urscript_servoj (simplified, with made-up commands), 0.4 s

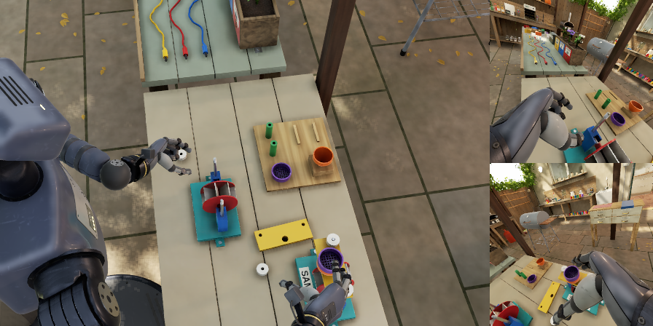R joints 17 80 -28 116 -84 26 -140, 500 -261 303, 7 76 -64, 100 -9 0, 96, tips 15 -12 123, 21 106 124, 4 106 125, -13 107 122, -28 104 102. L joints -11 38 -46 133 -43 -85 143, 391 196 149, 72 -29 -63, -37 -93 0, 33, tips 15 -14 124, 15 -81 125, 6 -43 75, -10 -40 66, -22 -39 60. Torso joints 791. Base. Camera 189 -553 1403, 23 46 -86, 91 -41 2
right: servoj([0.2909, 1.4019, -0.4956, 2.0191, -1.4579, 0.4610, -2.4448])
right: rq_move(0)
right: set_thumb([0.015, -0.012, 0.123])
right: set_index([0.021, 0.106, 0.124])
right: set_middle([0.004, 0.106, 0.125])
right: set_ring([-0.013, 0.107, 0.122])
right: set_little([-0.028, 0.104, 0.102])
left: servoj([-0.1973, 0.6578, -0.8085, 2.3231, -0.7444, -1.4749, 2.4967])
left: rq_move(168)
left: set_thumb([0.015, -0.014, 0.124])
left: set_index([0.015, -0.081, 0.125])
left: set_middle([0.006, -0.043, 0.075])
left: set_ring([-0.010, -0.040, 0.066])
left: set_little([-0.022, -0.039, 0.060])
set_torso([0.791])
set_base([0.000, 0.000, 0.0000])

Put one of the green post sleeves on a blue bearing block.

right: servoj([0.2925, 1.3993, -0.4959, 2.0168, -1.4581, 0.4638, -2.4462])
left: servoj([-0.0799, 0.8012, -0.6743, 2.1500, -0.5005, -1.2196, 2.5487])
left: rq_move(189)
left: set_thumb([0.015, -0.021, 0.125])
left: set_index([0.014, -0.073, 0.125])
left: set_middle([0.006, -0.043, 0.074])
left: set_little([-0.021, -0.039, 0.060])
